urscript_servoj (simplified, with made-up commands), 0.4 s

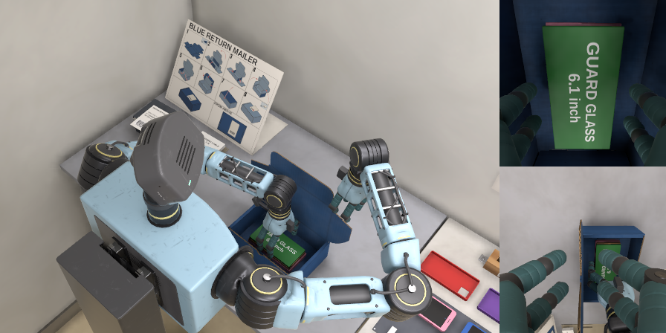R joints 79 50 -67 106 90 -101 -124, 463 -186 272, 1 10 -99, -100 2 0, 30, tips 19 -23 131, 19 23 131, -19 23 131, -19 -23 131. L joints 56 11 -83 91 56 -90 -103, 389 -32 54, 0 0 -100, 100 -2 0, 87, tips 19 52 131, 19 -52 131, -19 -52 131, -19 51 131. Torso joints 802. Base. Camera -309 -546 1410, 48 43 -77, 66 -75 0
right: servoj([1.3711, 0.8731, -1.1678, 1.8555, 1.5689, -1.7568, -2.1646])
right: rq_move(187)
right: set_thumb([0.019, -0.023, 0.131])
right: set_index([0.019, 0.023, 0.131])
right: set_middle([-0.019, 0.023, 0.131])
right: set_ring([-0.019, -0.023, 0.131])
left: servoj([0.9726, 0.1973, -1.4447, 1.5945, 0.9843, -1.5730, -1.8037])
left: rq_move(56)
left: set_thumb([0.019, 0.052, 0.131])
left: set_index([0.019, -0.052, 0.131])
left: set_middle([-0.019, -0.052, 0.131])
left: set_ring([-0.019, 0.051, 0.131])
set_torso([0.802])
set_base([0.000, 0.000, 0.0000])

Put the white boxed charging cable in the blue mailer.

right: servoj([1.3718, 0.8714, -1.1681, 1.8554, 1.5686, -1.7575, -2.1630])
right: rq_move(188)
right: set_thumb([0.019, -0.022, 0.130])
left: servoj([1.0134, 0.4120, -1.3648, 1.8860, 1.0679, -1.6882, -1.7716])
left: rq_move(55)
left: set_index([0.019, -0.053, 0.131])
left: set_ring([-0.019, 0.052, 0.131])
set_base([0.000, 0.000, 0.0002])
